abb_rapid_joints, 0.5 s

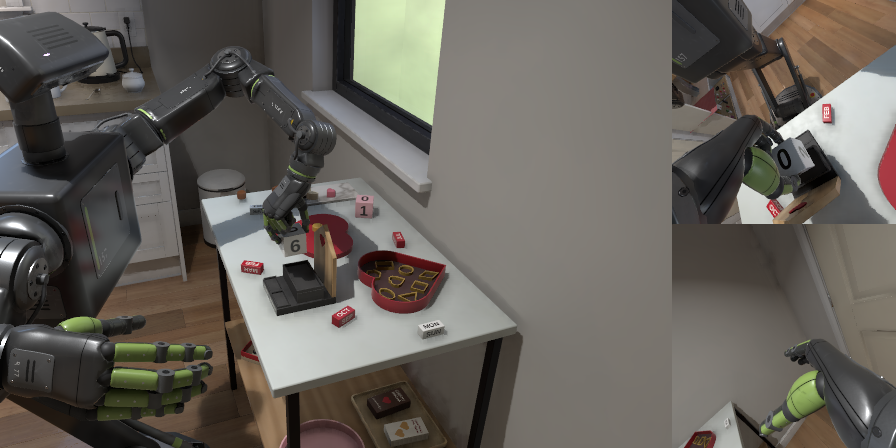R joints -9 45 78 139 -91 85 -107, 307 -386 344, 65 66 -37, 74 -65 15, 96, tips 15 -12 123, 21 106 124, 4 106 125, -13 107 122, -28 104 102. L joints 122 39 -124 103 -47 81 69, 396 190 148, 24 10 -97, 91 33 26, 31, tips 15 -15 124, 15 -76 125, 6 -45 63, -10 -43 56, -22 -42 51. Torso joints 336. Base. Camera 469 -815 709, 2 88 -47, 100 -1 2
T_ROB_R: MoveAbsJ [-8.6,45.4,77.9,139.3,-91.2,84.7,-107.3], vmax, fine, tool0;
T_ROB_R: g_MoveTo 96.0;
T_ROB_R: Set_thumb [14.9,-12.0,123.1];
T_ROB_R: Set_index [21.1,105.6,124.2];
T_ROB_R: Set_middle [3.9,106.3,125.3];
T_ROB_R: Set_ring [-12.5,106.7,121.6];
T_ROB_R: Set_little [-28.2,104.4,102.2];
T_ROB_L: MoveAbsJ [122.1,38.9,-124.4,102.7,-47.0,81.3,68.7], vmax, fine, tool0;
T_ROB_L: g_MoveTo 30.7;
T_ROB_L: Set_thumb [15.0,-15.0,124.4];
T_ROB_L: Set_index [14.8,-76.4,125.4];
T_ROB_L: Set_middle [6.2,-44.9,62.8];
T_ROB_L: Set_ring [-9.7,-42.9,55.8];
T_ROB_L: Set_little [-21.9,-42.0,50.9];
Set_torso [335.8];
Set_base [0.0,0.0,0.0];

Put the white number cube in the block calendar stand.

T_ROB_R: MoveAbsJ [-8.6,45.5,77.9,139.3,-91.2,84.7,-107.2], vmax, fine, tool0;
T_ROB_L: MoveAbsJ [118.9,39.4,-124.1,100.7,-48.0,81.0,66.6], vmax, fine, tool0;
T_ROB_L: g_MoveTo 15.4;
T_ROB_L: Set_thumb [15.7,-31.0,122.3];
T_ROB_L: Set_index [16.5,-60.0,122.5];
T_ROB_L: Set_middle [6.3,-44.2,63.4];
T_ROB_L: Set_ring [-10.2,-42.5,56.0];
T_ROB_L: Set_little [-21.3,-41.1,51.5];
Set_base [-0.1,0.2,0.0];
